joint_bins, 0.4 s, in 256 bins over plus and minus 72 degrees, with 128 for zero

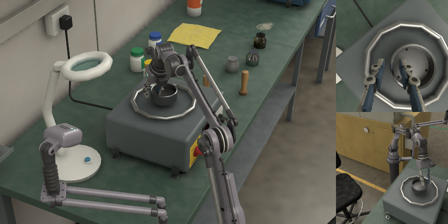R joints -17 31 73 0 64 1, 611 189 1180, 42 13 -90, 29 -96 0, 31. Camera -1029 309 2249, 81 -9 -58, -10 -99 0

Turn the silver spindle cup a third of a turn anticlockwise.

127 129 127 126 128 132 0
